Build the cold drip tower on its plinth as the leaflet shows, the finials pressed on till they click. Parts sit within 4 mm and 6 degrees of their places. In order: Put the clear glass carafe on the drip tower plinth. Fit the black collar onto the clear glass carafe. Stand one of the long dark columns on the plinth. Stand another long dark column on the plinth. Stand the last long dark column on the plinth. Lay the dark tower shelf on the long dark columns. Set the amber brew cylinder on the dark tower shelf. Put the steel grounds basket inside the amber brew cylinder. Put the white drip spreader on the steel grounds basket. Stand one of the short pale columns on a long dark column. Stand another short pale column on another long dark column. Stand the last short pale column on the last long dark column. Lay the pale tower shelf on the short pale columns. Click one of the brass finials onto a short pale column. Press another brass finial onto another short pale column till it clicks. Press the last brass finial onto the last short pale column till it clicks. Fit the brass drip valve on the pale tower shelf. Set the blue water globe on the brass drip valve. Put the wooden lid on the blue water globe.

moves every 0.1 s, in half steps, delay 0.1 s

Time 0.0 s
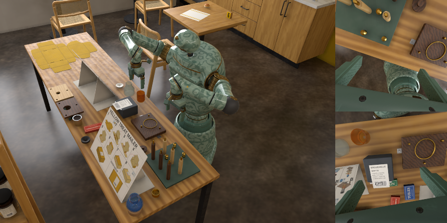C541 R463763620500600500564500424110e440711689 L521764552499600500436499577110e588726529

hold
R502492502 L502492502e504482506
R502478502e504486502 L502478502e513450515
R504464502e506476504 L502464502e517430521
R502466502e508472502 L502464502e513434519
R500480500 L500480500e509454514
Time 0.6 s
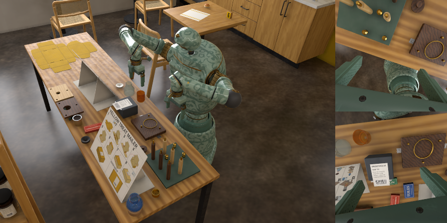C541 R463757620500600500564500424110e441708689 L521759552499600500436499577110e590718532

R498496498 L498496498e504476508
hold
L500500500
hold
R502498502
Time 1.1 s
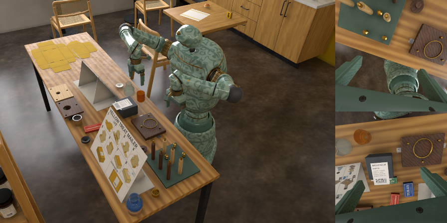C541 R463756620500600500564500424110e442706689 L521758552499600500436499577110e591712534

B496498501
B486494503
B475489505
B472487505
B479490504
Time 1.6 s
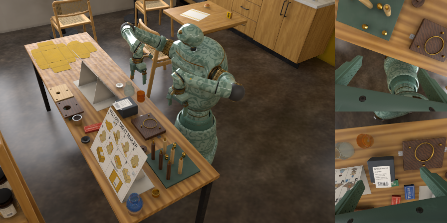C541 R466756625500600500565500424110e444706693 L526758558499600500435499576110e595712539

hold
hold
hold
hold
hold
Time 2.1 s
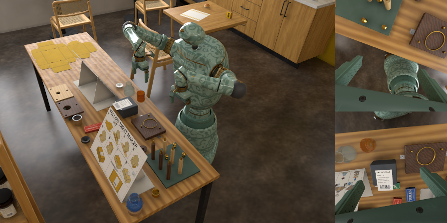C541 R468756628500600500566500425110e447706697 L528758561499600500435499576110e598712544

hold
hold
R491492519 L502512498500512500500
R478486543500502500500 L502524496500526498488
R466504566500504500500 L502530494500540498500
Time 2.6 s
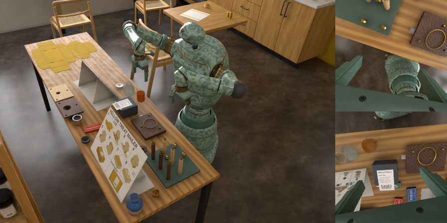C541 R467755631500600500565500424110e446706699 L528759561499600500439499579110e598712544

R456528581500506500487 L500530494500552500470
R453548589500506500500 L500530494500558500500
R453554587502508500475 L500530496500560500478
R455562585502508500500 L502530496500562500500
R456566581502508502493 L502532494500562500497
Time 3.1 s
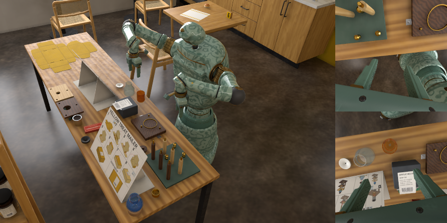C541 R456765652501600500561499421085e444713721 L528768560500600500483500599053e597720542

R460570576500508502500 L502532496500558500500
R462574572500508500500 L502530496500554500500
R464580564500508500500 L502528496500544500500
R469582556502506500500 L500528496500530500500
R480572537502504502500 L500518496500514500500
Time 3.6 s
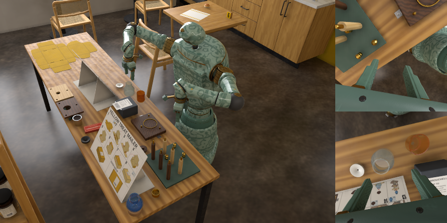C541 R445785670501600500555499417078e446727741 L528776558500600500530500595050e597729540

R491554521
R496528508
hold
R500500500
hold
R500504502
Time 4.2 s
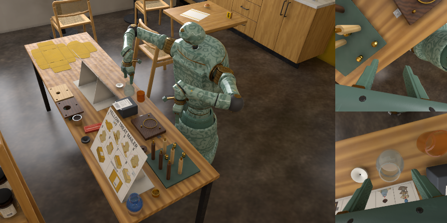C541 R443795675500600500554501416078e448733746 L528777558500600500533500594050e597730539

R500522504
R500542506
R500550504
R500546502
R500528502
